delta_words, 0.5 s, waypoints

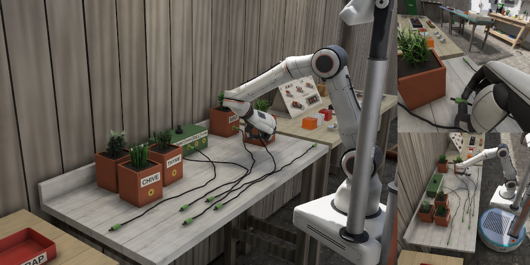R 271 659 1818, -1 90 44, 100 -2 7, 0, tips 25 50 154, 26 78 157, 10 64 89, -14 61 80, -31 59 73. Base. Camera 1573, 0 33 95, 100 0 0

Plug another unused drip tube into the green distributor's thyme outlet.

R left 129 down 5 away 2 ccw 34 tipleft 1t501509496i501492496m500499501r499500500l501500500 B500500500
